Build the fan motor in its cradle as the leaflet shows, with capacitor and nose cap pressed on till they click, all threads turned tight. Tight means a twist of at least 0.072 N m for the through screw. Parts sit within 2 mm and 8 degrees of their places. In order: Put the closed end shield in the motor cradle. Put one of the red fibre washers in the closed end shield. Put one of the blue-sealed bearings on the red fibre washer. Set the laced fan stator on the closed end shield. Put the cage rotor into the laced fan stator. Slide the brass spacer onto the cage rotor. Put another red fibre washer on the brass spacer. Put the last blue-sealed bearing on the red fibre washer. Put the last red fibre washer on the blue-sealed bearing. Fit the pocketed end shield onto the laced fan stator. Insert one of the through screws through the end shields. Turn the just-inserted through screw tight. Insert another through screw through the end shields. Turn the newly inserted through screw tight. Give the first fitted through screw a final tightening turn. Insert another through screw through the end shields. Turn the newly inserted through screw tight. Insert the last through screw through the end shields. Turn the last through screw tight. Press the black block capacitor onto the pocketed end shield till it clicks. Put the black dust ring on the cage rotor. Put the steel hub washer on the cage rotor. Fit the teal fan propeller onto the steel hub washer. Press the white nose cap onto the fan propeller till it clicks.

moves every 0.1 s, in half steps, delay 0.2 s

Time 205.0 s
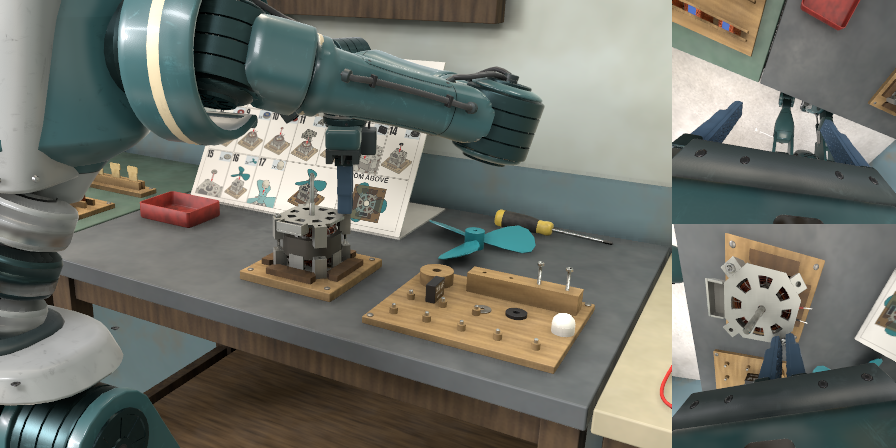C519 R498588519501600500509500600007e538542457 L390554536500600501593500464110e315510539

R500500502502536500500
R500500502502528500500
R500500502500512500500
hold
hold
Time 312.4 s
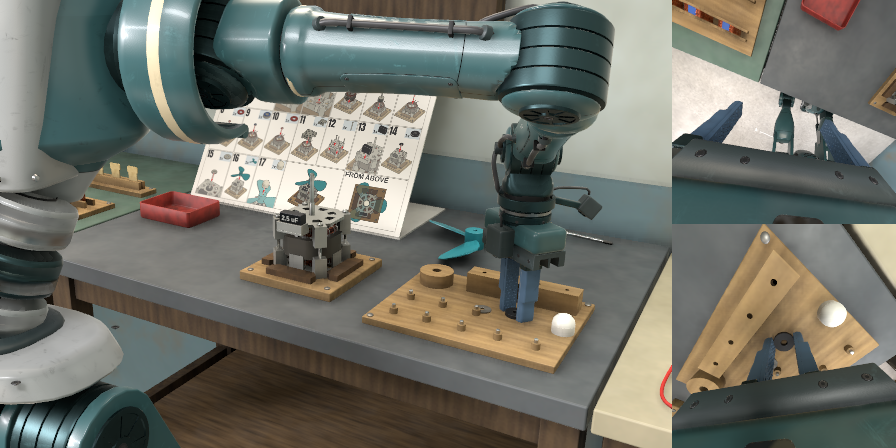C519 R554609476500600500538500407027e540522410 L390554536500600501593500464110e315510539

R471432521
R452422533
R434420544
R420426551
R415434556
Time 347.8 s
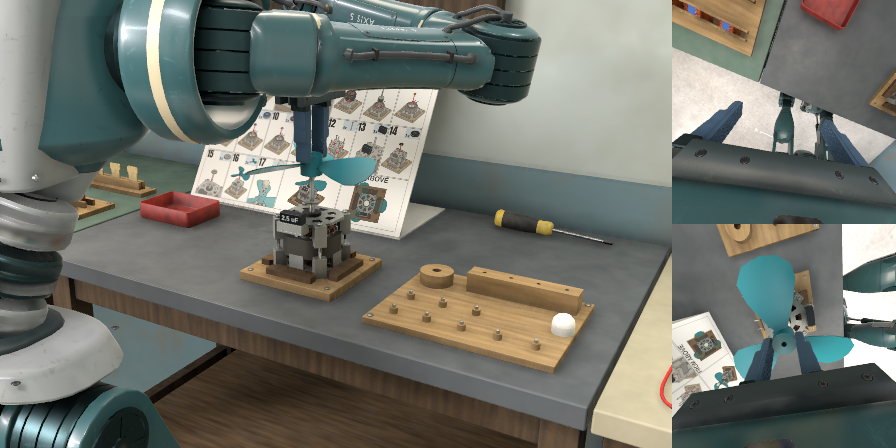C519 R486568516500600500448500415031e538527464 L390554536500600501593500464110e315510539

R500512500
R500512500
R500510500
R500510500
R500510500
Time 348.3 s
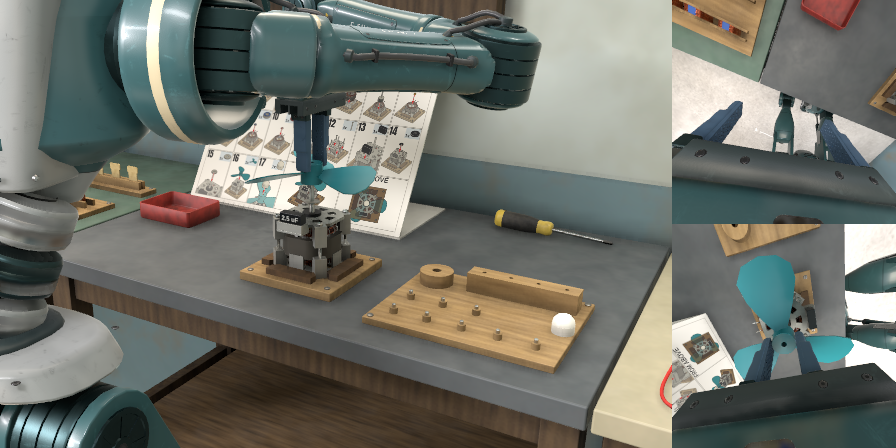C519 R486571516500600500448500415031e539528464 L390554536500600501593500464110e315510539

R500510500
R500510500
R500512500
R500512500
R500510500
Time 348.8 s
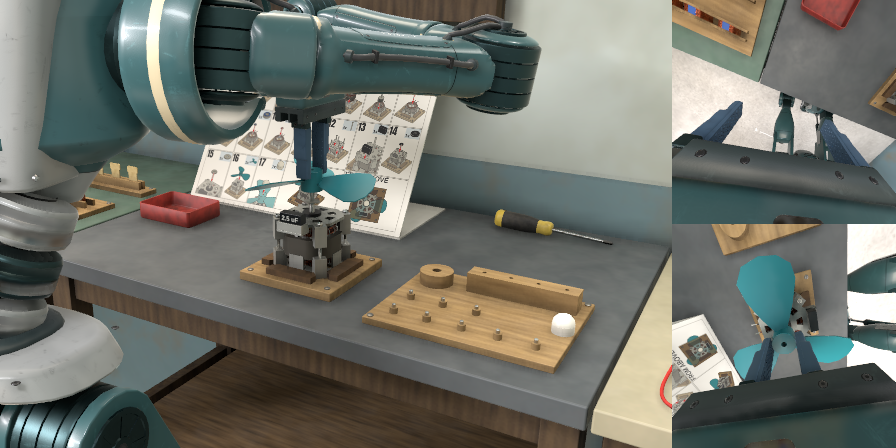C519 R486574516500600500448500415031e539529463 L390554536500600501593500464110e315510539

R500510500
R500512500
R500512500
R500510500
R500510500
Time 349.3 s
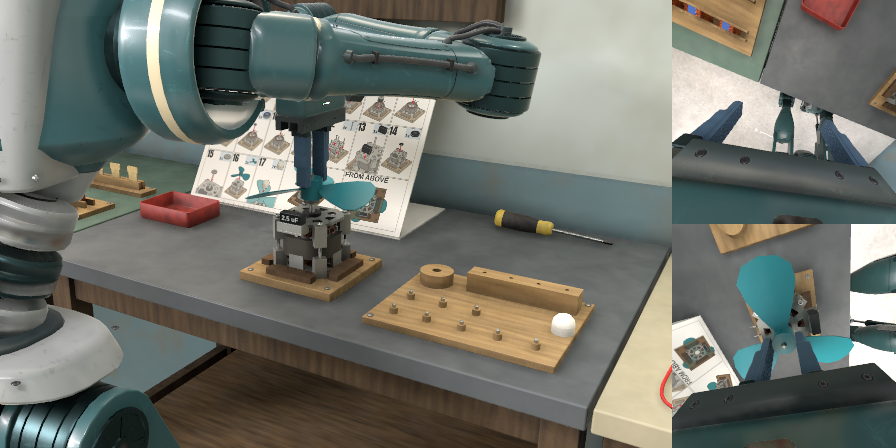C519 R486577516500600500448500415031e539531463 L390554536500600501593500464110e315510539

R500510500
R500500500
hold
hold
hold
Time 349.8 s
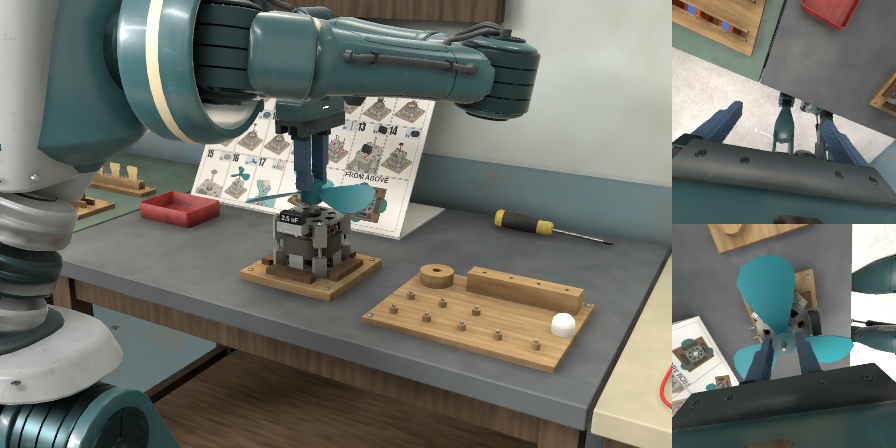C519 R486578516500600500448500415031e538531463 L390554536500600501593500464110e315510539

hold
hold
R500500500500500500510
R500500500500500500507
hold
hold
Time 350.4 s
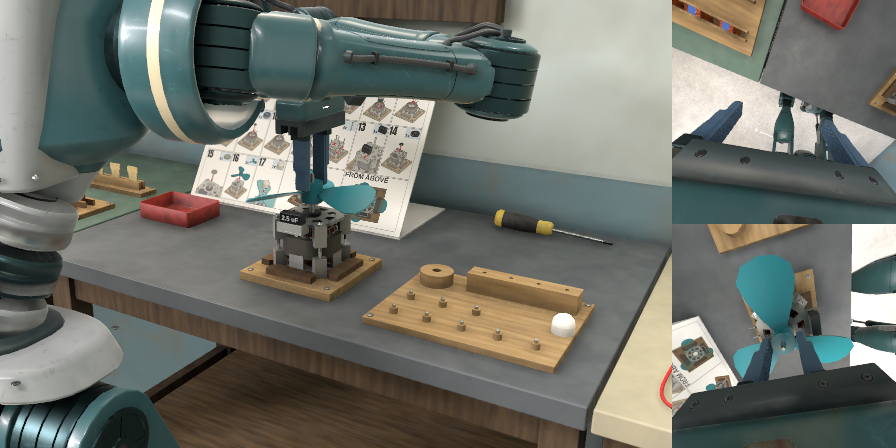C519 R486578516500600500448500415038e538531463 L390554536500600501593500464110e315510539

R500496500
R502484498
R509472494500500500503
R533462478
R561462459
R588476440
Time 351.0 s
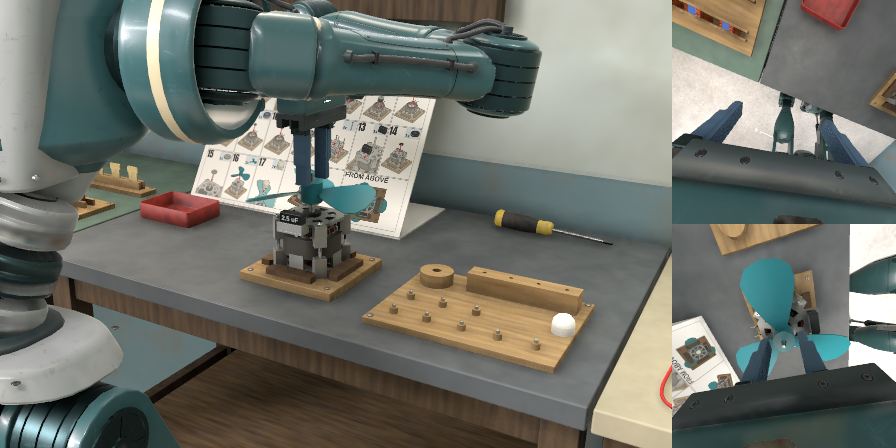C519 R487575515500600500448500415040e539530462 L390554536500600501593500464110e315510539

R600492429
R607506426
R607514426
R607520426
R607524426
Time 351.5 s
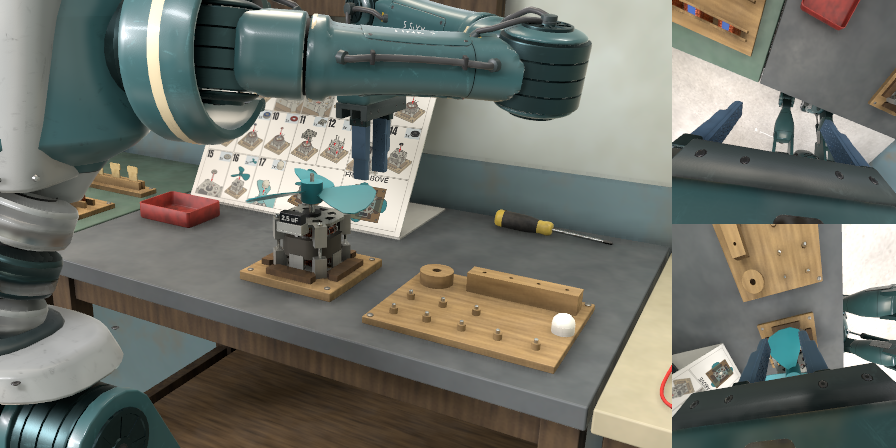C519 R509570501500600500448500415041e544526435 L390554536500600501593500464110e315510539

R605530427
R604534429
R602538429
R600544431e477490450
R598552430
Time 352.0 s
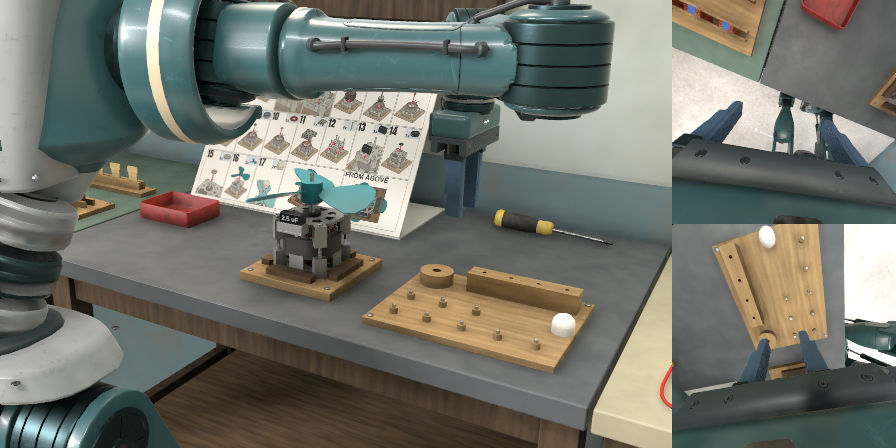C519 R538577482500600500448500415041e538520407 L390554536500600501593500464110e315510539

R592558437
R571564451498500500500
R548562467
R524550484
R507534495
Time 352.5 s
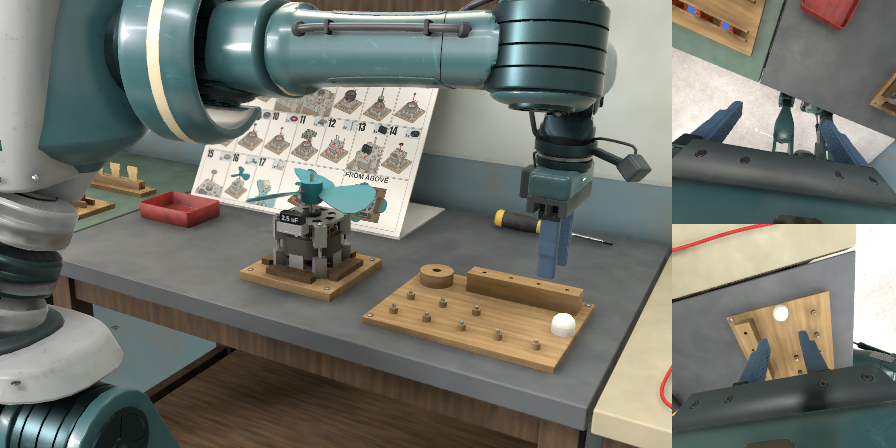C519 R563591466500600500447500415041e535518399 L390554536500600501593500464110e315510539

R500516502
R500506502
hold
hold
hold
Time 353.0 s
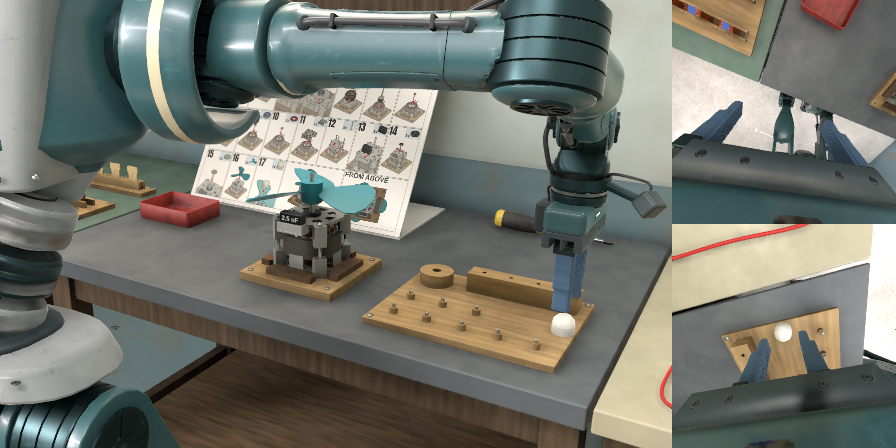C519 R566599464500600500448500415041e535518400 L390554536500600501593500464110e315510539

R500510502
R500522502
R500534502
R500538500
R500532500
R500522500
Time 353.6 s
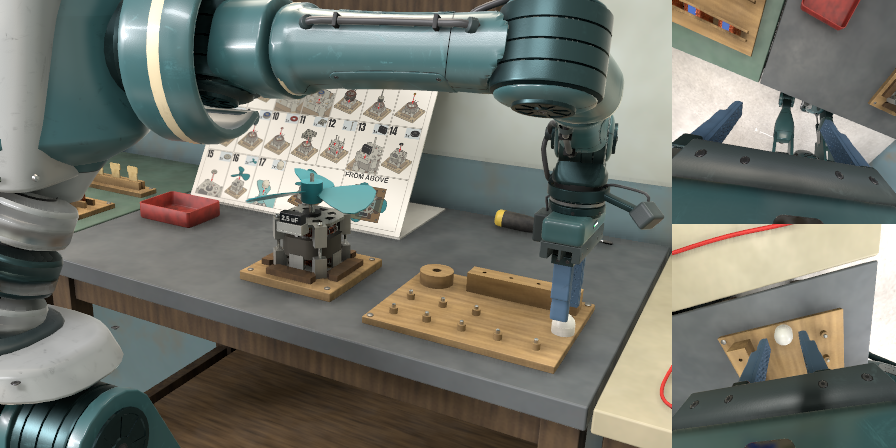C519 R566604464500600500447500415041e536519402 L390554536500600501593500464110e315510539

R500510500
hold
hold
R500500500500498500460
hold
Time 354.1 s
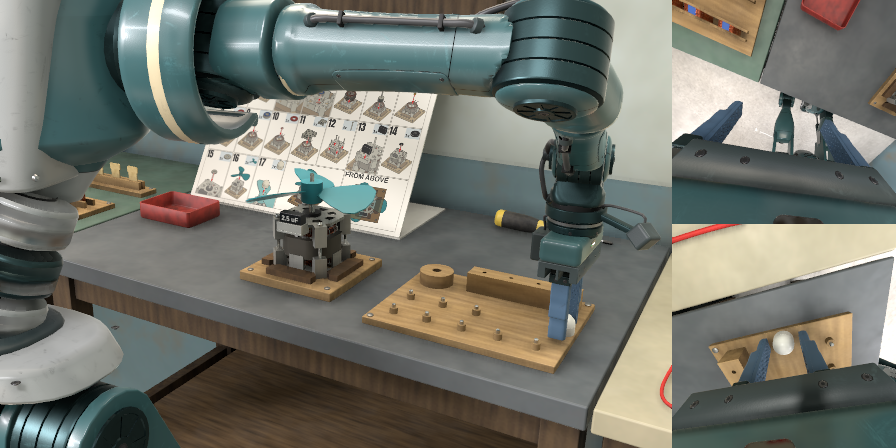C519 R566609464500600500447500415041e537520403 L390554536500600501593500464110e315510539

hold
hold
hold
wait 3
R500488502
R495474505
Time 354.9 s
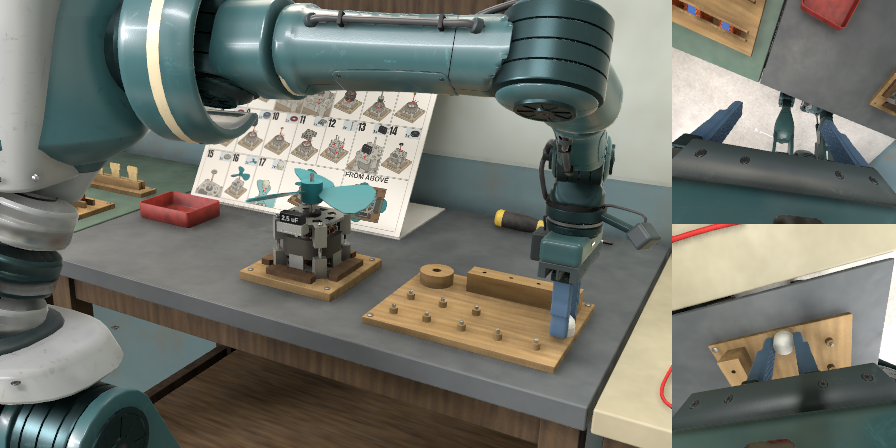C519 R566609464500600500448500415027e537520403 L390554536500600501593500464110e315510539

R479454514
R462438525
R443430541
R426432550
R417436557
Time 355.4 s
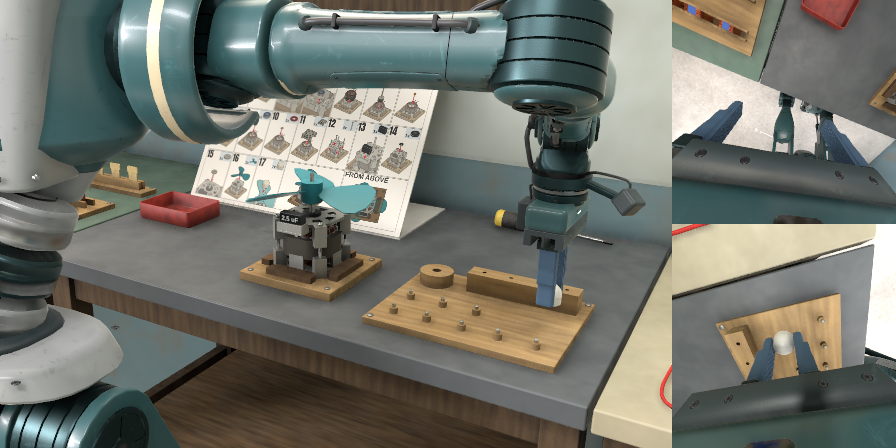C519 R560598468501600500448500415027e536519401 L390554536500600501593500464110e315510539

R414440560
R412446562
R410448561
R410450561502502500500
R410452563
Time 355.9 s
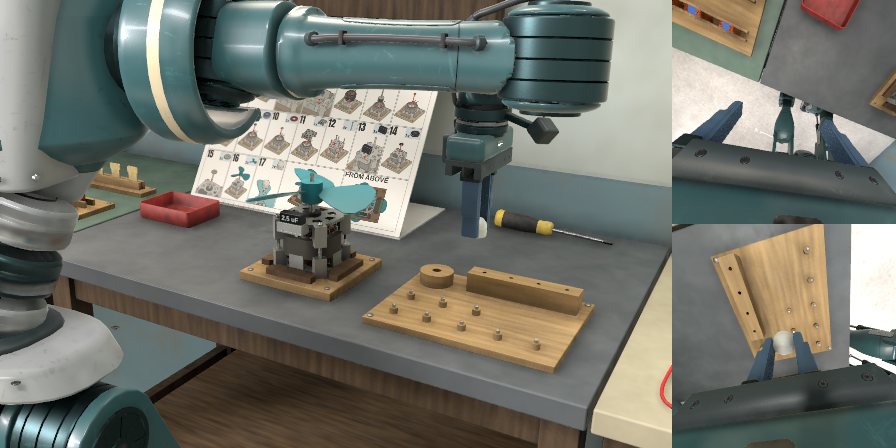C519 R537581483500600500448500414027e539520407 L390554536500600501593500464110e315510539

R408456563e522514590
R405458564e520506604
R405460564
R405464564
R408470563
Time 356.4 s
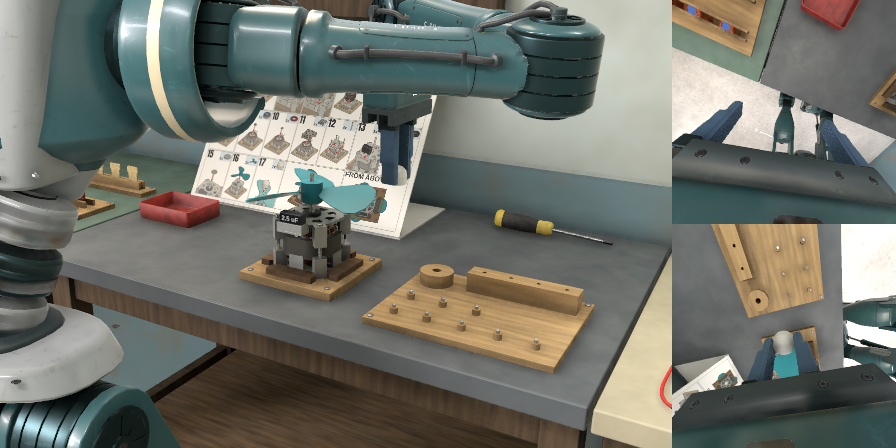C519 R512569499500600500448500415027e544524428 L390554536500600501593500464110e315509539

R412478562
R428492551
R448506534
R474518517
R491522504
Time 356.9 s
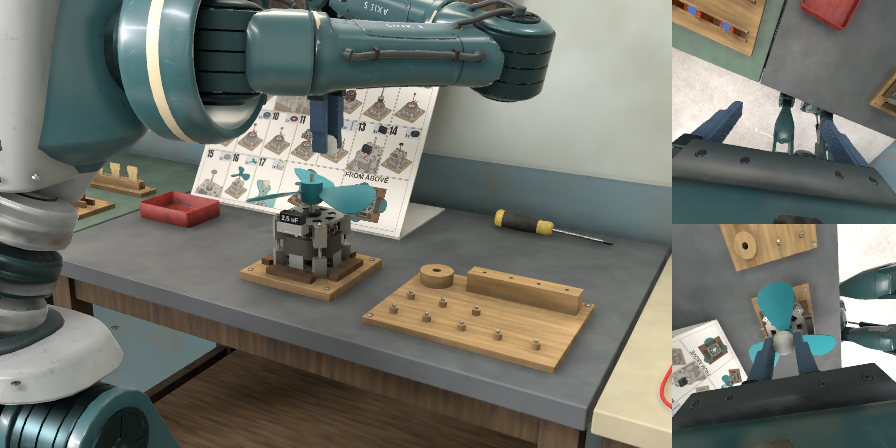C519 R490564513500600500448500415027e541525458 L390554537500600501593500464110e315510539

R500516500
hold
R500502500
hold
hold
hold
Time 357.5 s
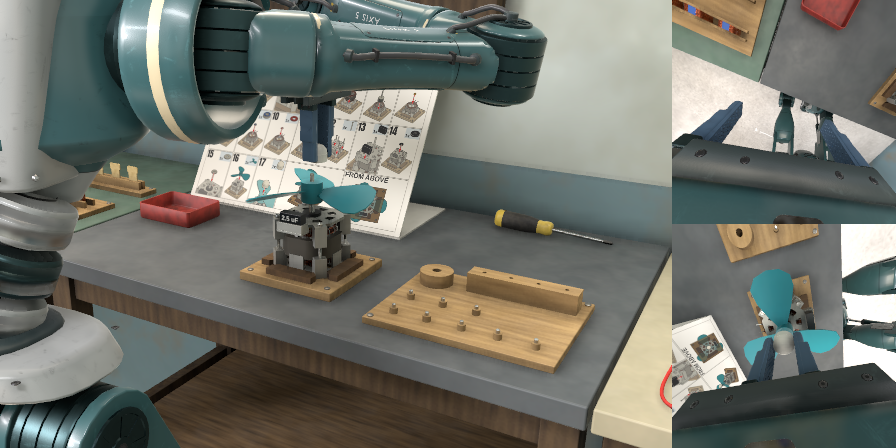C519 R488567514500600500448500415027e539527462 L390554536500600501593500464110e315510539

hold
R500502502
R497504504
R495508503
R495508505
R495508505
R495508505
R493510505
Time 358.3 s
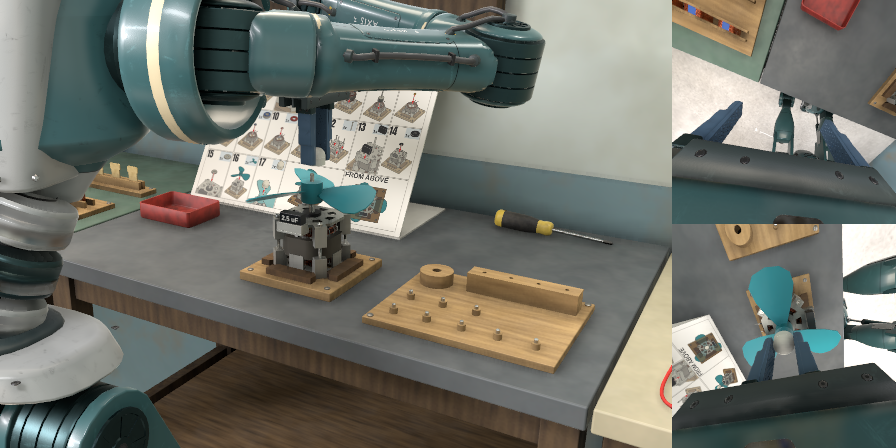C519 R487569515500600500448500415027e539527463 L390554536500600501593500464110e315510539

R493510505
R495510503
R500508502
R500510500
R500510500
